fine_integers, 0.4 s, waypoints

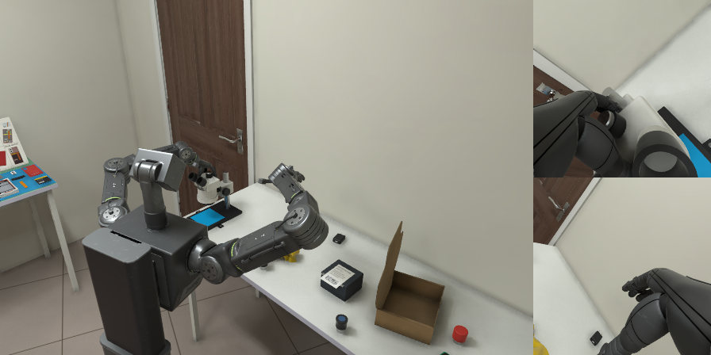R 501 -229 384, 34 6 -94, 92 17 34, 81, tips 13 -10 103, 18 89 104, 3 90 105, -11 90 102, -24 88 86. L 655 276 221, 2 -3 -100, -96 29 -3, 75, tips 12 4 104, 20 -84 105, 5 -84 105, -8 -36 47, -18 -35 43. Base. Camera -716 -818 1156, 77 43 -47, 49 -87 0
50125,-22949,38387,18552,22193,3909,8060,1254,-1036,10329,1775,8901,10426,331,8964,10528,-1055,8992,10217,-2367,8785,8575,65539,27638,22137,-18721,25192,-540,7537,1235,418,10410,1975,-8395,10454,473,-8364,10542,-827,-3613,4675,-1840,-3530,4301,0,0,0

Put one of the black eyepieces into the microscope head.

50111,-22920,38425,18548,22192,3906,8060,1252,-1034,10329,1776,8898,10428,330,8961,10528,-1056,8989,10218,-2368,8783,8577,65573,27626,25766,-18718,25196,-540,8060,1235,1048,10311,1975,-9012,10352,472,-8978,10526,-826,-3463,5137,-1798,-3395,4767,-3,0,2
